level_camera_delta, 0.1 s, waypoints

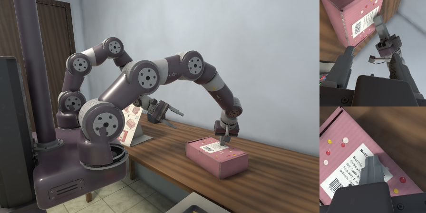R 284 353 833, 2 86 51, 99 5 -13, 0. L 80 256 881, 85 45 -28, 52 -82 25, 60. Base. Camera 446, -1 20 98, 100 3 0

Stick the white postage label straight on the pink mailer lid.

R465489483500501501500 L502500500500500500500 B500499500
